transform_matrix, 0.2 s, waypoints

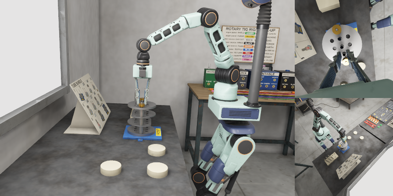R 511 188 1042, 0 0 -100, -100 0 0, 22. Base. Camera 476 1469 1360, 1 -97 -23, -100 -1 4
matrix: 0.000 -1.000 -0.003 0.511 -1.000 0.000 0.005 0.188 -0.005 0.003 -1.000 1.042; gripper: 0.022
base: 0.000 0.000 0.000

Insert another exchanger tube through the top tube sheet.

matrix: 0.004 -1.000 -0.010 0.511 -1.000 -0.004 0.004 0.186 -0.004 0.010 -1.000 1.060
